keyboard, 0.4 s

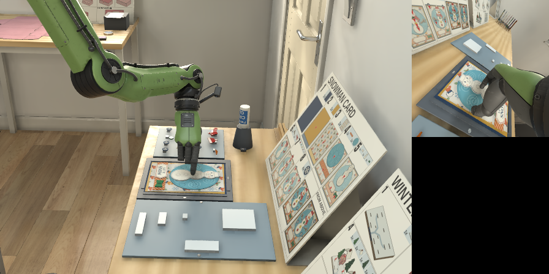R -19 618 1079, 2 100 5, 1 5 -100, 32, tips 14 14 124, 15 79 125, 6 43 74, -10 40 66. Base. Camera 645, 1 45 89, 100 -2 0

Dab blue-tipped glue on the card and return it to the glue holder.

> r15 w1 q1 l1 index 0 -1 0
